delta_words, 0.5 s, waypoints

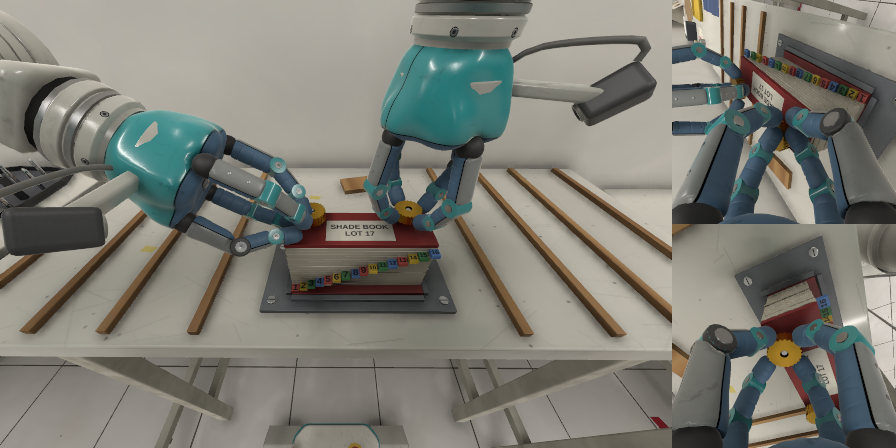R 73 138 173, -1 100 0, -92 0 -38, 23, tips 0 -18 122, 18 0 122, 0 19 123, -19 0 122. L -38 137 153, 83 56 1, -31 47 -83, 8, tips 0 11 123, 11 0 123, 0 -11 123, -11 0 123. Base. Head 0 43. Camera 234, 0 68 73, 100 0 0

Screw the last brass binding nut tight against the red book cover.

R up 1 away 2 ccw 61 open 15t500493500i507500500m500507499r494500500 L left 2 down 8 near 1 tipnear 1 tipleft 1 close 8t500500500i500500500m500509495r494500502 B500500500
